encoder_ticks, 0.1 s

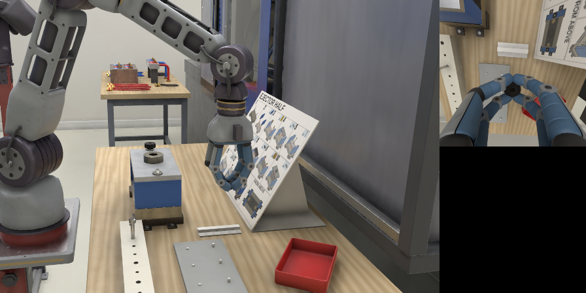R joints 29 16 104 0 61 -34, 749 -240 998, 0 0 -100, 100 10 0, 0, tips 20 -6 145, 18 7 146, -18 7 145, -18 -9 146. Torso joints 322. Base. Camera 504 -1166 1353, 23 93 -28, 97 -23 2
2374,2229,3226,2048,2738,1660,0,20,-6,145,18,7,146,-18,7,145,-18,-9,146,322,0,0,2048

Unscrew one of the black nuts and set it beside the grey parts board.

2384,2286,3180,2049,2727,1968,0,19,3,140,18,-8,138,-18,-7,138,-18,6,138,322,0,0,2048
